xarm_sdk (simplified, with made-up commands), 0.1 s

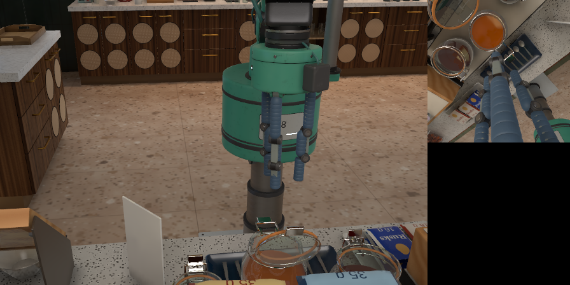R 855 -199 1236, 9 0 -100, -4 -100 0, 42. Camera 1469 -381 1576, -90 11 -41, 12 99 0
arm.set_servo_cartesian([855.1, -198.6, 1235.7, -180.0, -5.2, -2.1])
arm.set_gripper_position(276)

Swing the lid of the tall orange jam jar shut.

arm.set_servo_cartesian([904.5, -201.0, 1259.1, -180.0, -5.2, -2.1])
